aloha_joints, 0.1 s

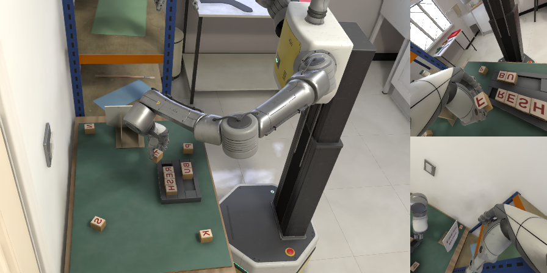R joints 113 45 -58 92 -96 103 -109, 536 3 567, 0 0 -100, 100 0 0, 104, tips 9 -10 133, 25 112 135, 7 113 135, -11 113 131. L joints 69 58 -74 94 118 -73 -84, 598 233 123, 6 6 -100, 56 82 8, 33, tips 14 -25 134, 26 -75 136, 7 -74 136, -11 -47 60. Torso joints 822. Base. Camera 665 1360 1223, -15 -73 -66, -99 11 10
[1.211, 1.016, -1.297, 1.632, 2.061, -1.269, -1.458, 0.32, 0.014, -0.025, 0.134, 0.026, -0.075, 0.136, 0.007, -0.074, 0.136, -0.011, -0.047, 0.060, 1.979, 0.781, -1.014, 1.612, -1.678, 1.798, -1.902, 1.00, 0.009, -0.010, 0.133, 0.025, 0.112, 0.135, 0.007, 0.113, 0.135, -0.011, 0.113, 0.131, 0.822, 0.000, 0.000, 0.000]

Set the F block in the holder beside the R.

[1.218, 0.953, -1.302, 1.636, 2.032, -1.446, -1.710, 0.18, 0.014, -0.040, 0.130, 0.024, -0.068, 0.134, 0.006, -0.066, 0.133, -0.011, -0.046, 0.060, 1.980, 0.780, -1.014, 1.612, -1.678, 1.798, -1.902, 1.00, 0.009, -0.010, 0.133, 0.025, 0.112, 0.135, 0.007, 0.113, 0.135, -0.011, 0.113, 0.131, 0.822, 0.000, 0.000, 0.000]
